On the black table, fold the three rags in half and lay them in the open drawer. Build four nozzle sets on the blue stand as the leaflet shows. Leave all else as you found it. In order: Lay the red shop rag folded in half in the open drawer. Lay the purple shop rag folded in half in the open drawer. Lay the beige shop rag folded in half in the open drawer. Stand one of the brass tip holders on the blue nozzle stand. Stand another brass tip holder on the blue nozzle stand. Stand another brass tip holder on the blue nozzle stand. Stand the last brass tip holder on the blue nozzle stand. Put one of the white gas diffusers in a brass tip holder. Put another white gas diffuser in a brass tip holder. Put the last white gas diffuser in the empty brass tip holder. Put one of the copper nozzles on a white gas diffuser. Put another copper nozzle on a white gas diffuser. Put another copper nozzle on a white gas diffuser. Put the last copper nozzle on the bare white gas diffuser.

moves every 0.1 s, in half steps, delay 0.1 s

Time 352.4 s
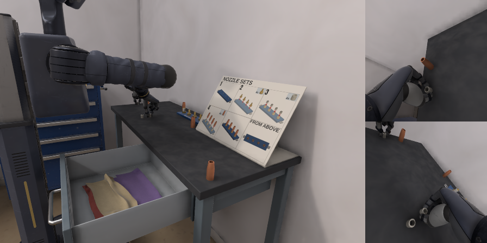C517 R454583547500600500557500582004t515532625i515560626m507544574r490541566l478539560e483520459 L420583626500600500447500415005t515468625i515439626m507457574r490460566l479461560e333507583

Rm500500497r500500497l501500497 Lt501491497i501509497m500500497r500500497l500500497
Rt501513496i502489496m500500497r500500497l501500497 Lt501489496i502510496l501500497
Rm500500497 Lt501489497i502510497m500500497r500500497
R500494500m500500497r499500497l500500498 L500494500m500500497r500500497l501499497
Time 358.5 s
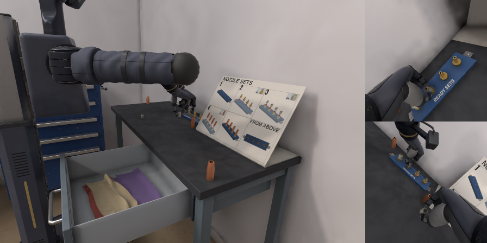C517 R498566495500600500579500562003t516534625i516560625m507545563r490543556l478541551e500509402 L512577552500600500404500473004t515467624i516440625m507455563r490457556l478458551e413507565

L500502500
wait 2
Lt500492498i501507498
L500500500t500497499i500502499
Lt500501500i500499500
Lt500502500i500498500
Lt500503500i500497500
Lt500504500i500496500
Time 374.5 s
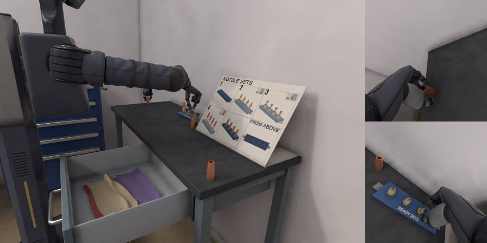C517 R518569539500600500586500551003t515534624i516560625m507545563r490542556l478542551e491521445 L437578637501600500445500416020t515478624i515428625m507457574r490459566l479460559e352505586

R511508501
hold
hold
hold
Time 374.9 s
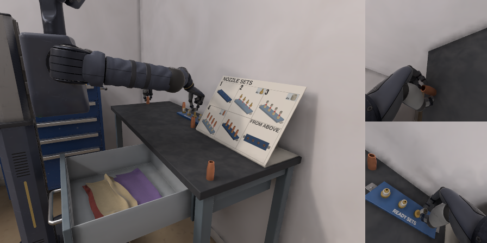C517 R520570539500600500586500550003t515534624i516560625m507545563r490542556l478542551e491521446 L437578637501600500445500416020t515478624i515428625m507457574r490459566l479460559e353505586

R500502500t502513496r500501500 L499500498t500496500i500504500
R501504502t502514496i502487496
R500506500 Lt500496500i500504500
R500508500 Lt500496500i500504500
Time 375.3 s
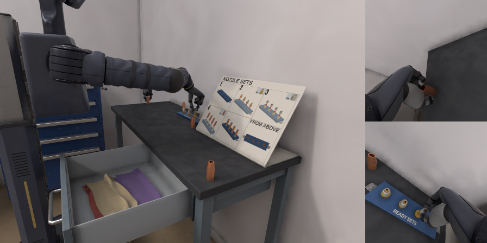C517 R520571539500600500586500550003t515534624i516560626m507545562r490543556l478542551e491522446 L437578637501600500445500416015t515474624i515432625m507457574r490459566l479460559e352505586

R500508500t502513496 Li500504500
R500506500 Lt500497500i500504500
Lt500496500i500504500
Lt499499500i500504500
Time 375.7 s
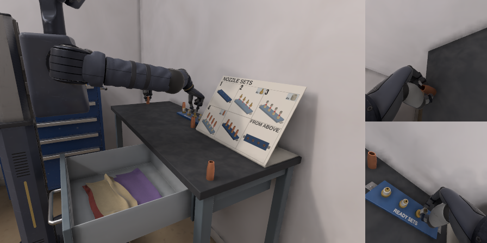C517 R520572539500600500586500550003t515534624i516560626m507545562r490543556l478542551e490522446 L437578637501600500445500416010t515472624i515436625m507457574r490459566l479460559e352505586

Li500501500
Lt500495498i501505498m500500499r500500499
R500500500 Lt501489497i501510497m500500497r500500497l500500497
R500506500 Lt502487496i502512496
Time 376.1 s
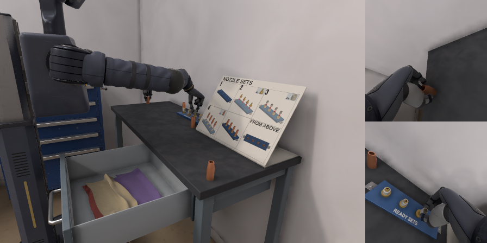C517 R520572539500600500586500550003t515534624i516560626m507545562r490543556l478542551e490522446 L437578637501600500445500416009t515471624i515437625m507457573r490459565l479460558e352505586

R500512500 Lm500500497r500500497
R500514500 Lm500500497r500500497l501499498
R499514498 Lm500500497r500500497l501499498
R499514498 Lm500500497r500500497l501499498
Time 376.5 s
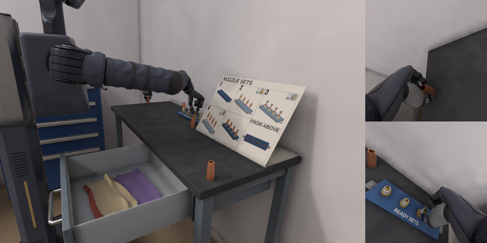C517 R520575539500600500586500550003t515534624i516560626m507545562r490543556l478542551e490524446 L437578637501600500445500416008t515470624i516438625m507457569r490459561l479460555e352505586

R500514500 Lm500500497r500500497l500500498
R500510500
R500508500 Lm500500497r500499497l500500498
hold
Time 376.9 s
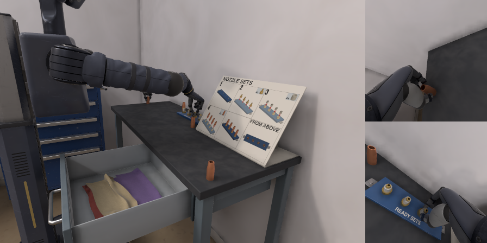C517 R520577539500600500586500550003t515534624i516560626m507545562r490543556l478542551e490525446 L437578637501600500445500416008t515470624i516438625m507456566r490459559l479459553e352505586

hold
Rt502510497i502490497 Lm500499498r499499499l500499499
Rt500503499i500496499
Rt500499500i500501500
Rt500498500i500502500 Lr500499499
Rt500497500i500503500
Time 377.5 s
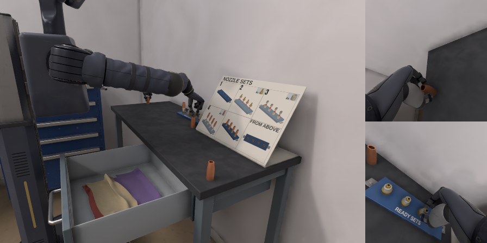C517 R520577539500600500586500550006t515532625i516562626m507545563r490543556l478542551e490525446 L437578637501600500445500416008t515470624i516438625m507455563r490458557l478458551e352505586

R499500498t500496500i499504500
Rt500490500i499510500m500499505r500499502l500498504
Rm500499504r500498506l500499503
Rm500499508r500499504l501498506
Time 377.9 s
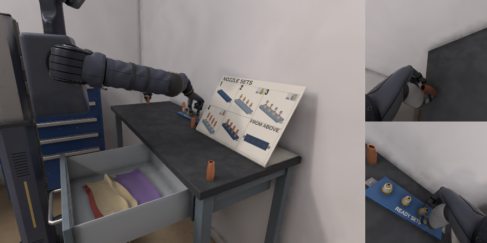C517 R520578539500600500587500550018t515524625i515570626m507544566r490542558l478541553e490525446 L437578637501600500445500416008t515470624i516438625m507455563r490457556l478458551e352505586

Rm500500506r500499503l500500503
Rm500500506r500498503l500500503
Ri500499500m500500502r500498504l500500502
Rm500500502
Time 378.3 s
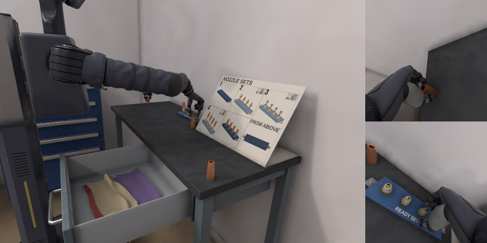C517 R520577539500600500586500550021t515522624i515573626m507543572r490540563l478540557e490525446 L437578637501600500445500416008t515470624i516438625m507455563r490457556l478458551e352505586

hold
Rr500501501l500500501
Rr500501501
hold
Rl501499501
hold
R500498500 L500496500
R500488500 L500490500
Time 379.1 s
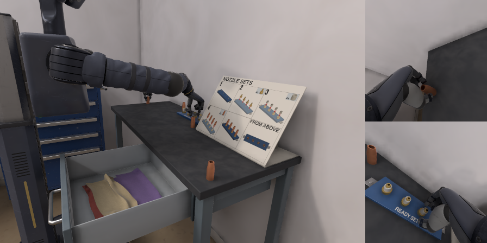C517 R520577539500600500586500550021t515522624i515572626m507543573r490540566l479539560e490525446 L437578637501600500445500416008t515470624i516438625m507455563r490457556l478458551e352505586

R500474500 L500480500
R499460498 L499470498
R494456493e509474494 L503462495
R479458474500498500500 L514456482500504500500
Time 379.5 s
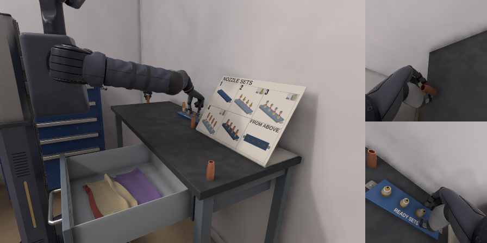C517 R520571539500600500586500550021t515522624i515572626m507543573r490540566l479539560e491521445 L437574637501600500445501416008t515470624i516438625m507455563r490457556l478458551e351503586

R461462454500494500500 L526456466499508502500
R453472438500494500500 L539460451501510502500e512480499
R451482430501494502500 L545470443500512500500e516482500
R457490420499494502500 L547480440500514500500e518484499
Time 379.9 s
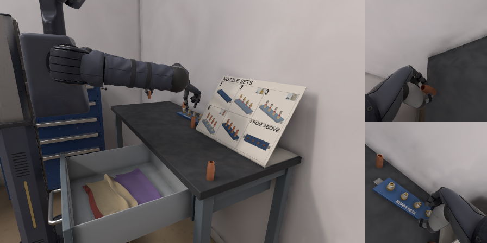C517 R511564529501600500585499553021t515522624i515572626m507543573r490540566l479539560e496520433 L443565629500600500441500420008t515470624i516438625m507455563r490457556l478458551e353500586

R465494414498494501500 L548488438500516500500
R473496406498494501500 L551492433500518500500t503489498
R483498401499494502500e514496403 L553492426498520501500
R487500402501494502500e508494403 L556492421498520501500
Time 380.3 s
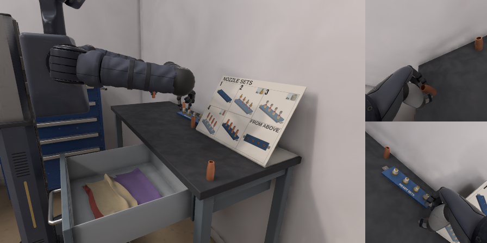C517 R504563511501600500582499557021t515522624i515572626m507543573r490540566l479539560e500519414 L453563615500600500431500427008t516470624i516438625m507455563r490457556l478458551e359498586

R490500405501494502500 L559492418500518500500
R493504411499494502500 L561494418499518498500
R498506420498494501500 L563496417499520498500t500488497e550488493
R500506436 L566496419500520500500
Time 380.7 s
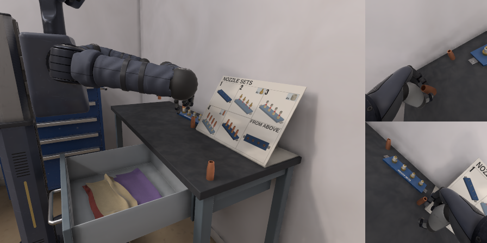C517 R502563492500600501580500560021t515522624i515572626m507543573r490540566l479539560e499519395 L466562597500600500422500438008t517470624i516438625m507455563r490457556l478458551e368496584

R502504454498498501500 L566494421500518500500
R502504477 L567496423500518500500
R500502494 L566498427500518500500e566496483
L565498433499520498500e565492479
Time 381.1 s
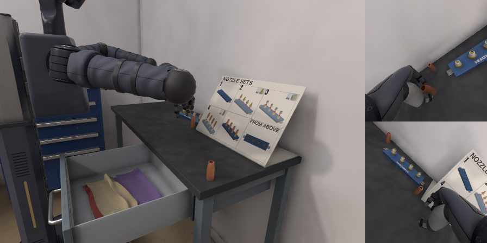C517 R502564483500600500579500562021t515522624i515572626m507543573r490540566l479539560e497519388 L480561580500600500414500449008t516470624i516438625m507455563r490457556l478458551e382495581

L566498437499520498500
L565500442500516500500
L568502443500514500500
L566504446499512498500
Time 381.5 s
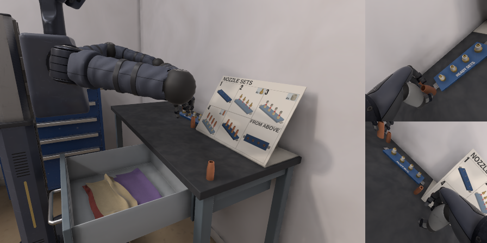C517 R502564483500600500579500562021t515522624i515572626m507543573r490540566l479539560e497519388 L495561565500600500407500462008t516470624i516438625m507455563r490457556l478458551e396495575

L565506448499512498500
L558508454500514500500e554510468
L548510461500512500500e548508469
L538510472499508498500e537506474
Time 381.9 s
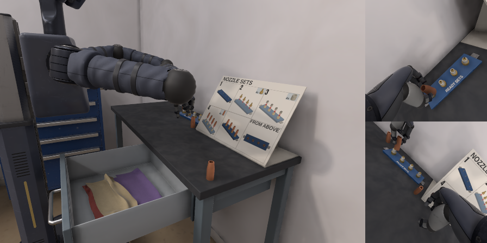C517 R502564484500600500579500561021t515522624i515572626m507543573r490540566l479539560e497519388 L507563556499600500405499470008t516470624i516438625m507455563r490457556l478458551e408498568

L528512480499506498500e528510480
L518510489e518512489
L509508494
hold
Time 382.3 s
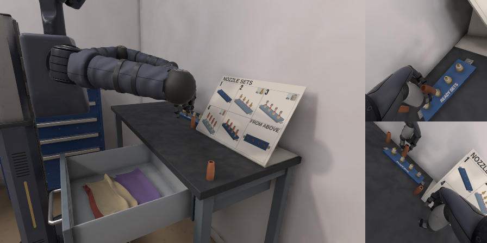C517 R502564484500600500579500562021t515522624i515572626m507543573r490540566l479539560e497519388 L512565552500600499404500474008t516470624i516438625m507455563r490457556l478458551e412500565

hold
L500498500
hold
L500500500
L501502502
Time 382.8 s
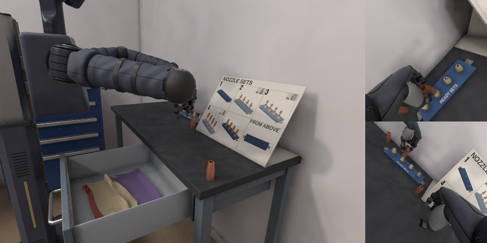C517 R502564484500600500579500562021t515522624i515572626m507543573r490540566l479539560e497519388 L512565552500600499404500474008t516470624i516438625m507455563r490457556l478458551e412500565

L499504502
L499506502
L498508501
L500508500
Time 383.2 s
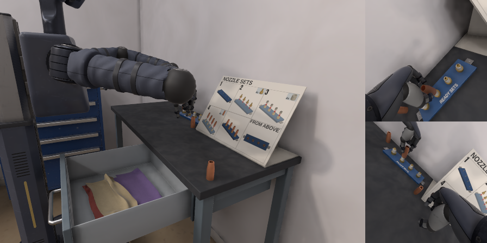C517 R502564483500600500579500561021t515522624i515572626m507543573r490540566l479539560e497519388 L512567552500600499404500474008t516470624i516438625m507455563r490457556l478458551e412501565

L500508500
L500506500
L500504500
L500502500
